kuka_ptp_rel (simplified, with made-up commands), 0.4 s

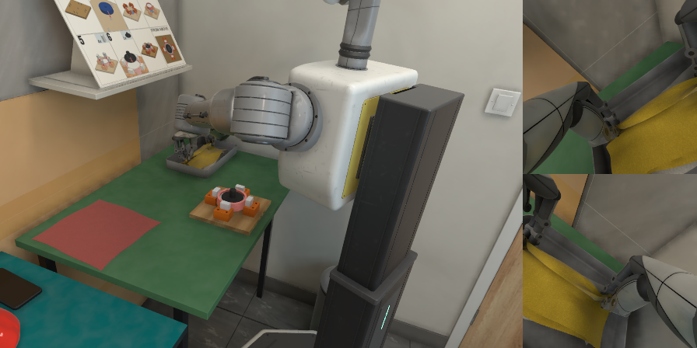R joints 48 34 -39 61 53 -51 3, 817 -285 45, 0 1 -100, 93 37 0, 0, tips 17 39 135, 26 53 136, 4 52 135, -11 47 60. L joints 77 -1 -96 45 49 -66 102, 763 -105 44, 0 1 -100, -93 -37 -1, 0, tips 16 -35 134, 25 -50 134, 6 -50 135, -11 -47 60. Torso joints 759. Base. Camera -330 735 696, 56 -69 -46, -74 -67 10

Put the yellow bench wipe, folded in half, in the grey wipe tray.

R: PTP_REL {A1 0.17, A2 -0.22, A3 -0.07, A4 -0.61, A5 0.16, A6 0.24, A7 -0.32}
L: PTP_REL {A1 0.16, A2 -0.31, A3 -0.68, A4 -0.64, A5 0.66, A6 0.52, A7 -0.02}
